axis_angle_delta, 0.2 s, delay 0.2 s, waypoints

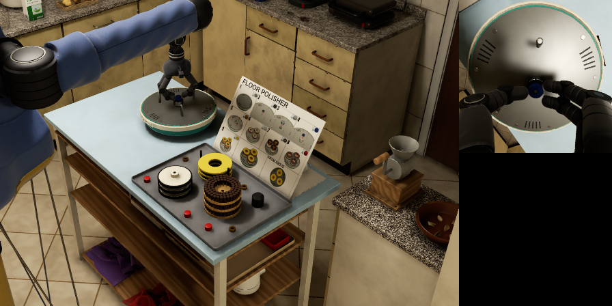R 914 -99 114, 0 0 -100, -68 74 0, 24, tips 0 -24 159, 15 22 160, -15 22 160. Base. Camera -885 -1337 1393, 71 40 -58, 49 -87 1

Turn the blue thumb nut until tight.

position: 0.0 0.0 0.1; rotation: 0.00 0.00 1.00 26.0; gripper: 2.4; thumb: 0.0 0.0 0.0; index: 0.0 0.0 0.0; middle: 0.0 0.1 0.0
base: 0.0 0.0 0.0
